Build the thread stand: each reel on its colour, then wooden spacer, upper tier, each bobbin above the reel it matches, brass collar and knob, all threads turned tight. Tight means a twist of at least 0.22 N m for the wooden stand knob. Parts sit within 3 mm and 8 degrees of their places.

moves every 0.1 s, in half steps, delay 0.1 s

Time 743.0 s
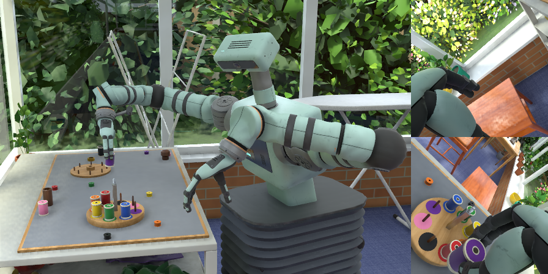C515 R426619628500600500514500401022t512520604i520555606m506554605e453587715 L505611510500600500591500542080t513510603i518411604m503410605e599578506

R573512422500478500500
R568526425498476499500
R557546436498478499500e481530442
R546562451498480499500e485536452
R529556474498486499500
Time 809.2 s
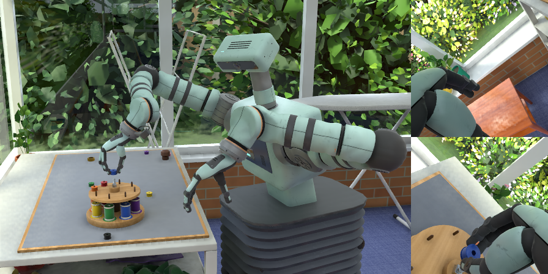C515 R435623598500600500401500483013t513525604i520551606m506551605e450564676 L505611510500600500591500542080t513510603i518411604m503410605e599578506

R530536483
R510524497
R503510503
R501500503
hold
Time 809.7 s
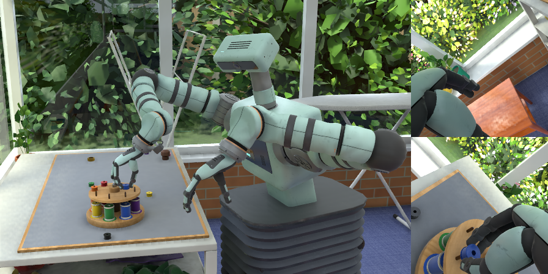C515 R443631593500600500401500483013t513525604i520551606m506551605e450566667 L505611510500600500591500542080t513510603i518411604m503410605e599578506

hold
R499498502
R497500503
R497502501
R497502501
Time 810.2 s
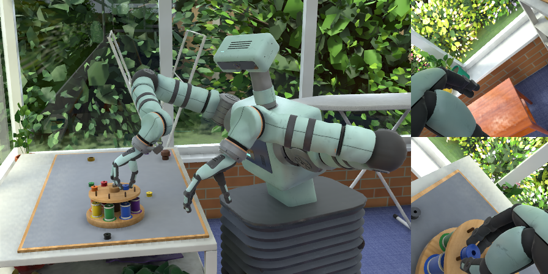C515 R443631592500600500401500483013t513525604i520551606m506551605e450566667 L505611510500600500591500542080t513510603i518411604m503410605e599578506

R499508502
R501514503
R503520503
R503522503
R501512503
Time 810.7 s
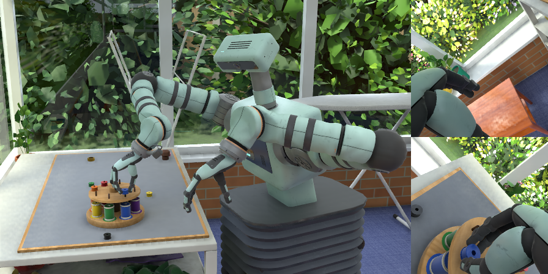C515 R443635592500600500401500483013t513525604i520551606m506551605e449569666 L505611510500600500591500542080t513510603i518411604m503410605e599578506

hold
hold
Rt500508498i499495499m500496499
R501496503t500503499i500498499m500499499
Rt500499500i500501500m500501500
Rt500499500m500501500
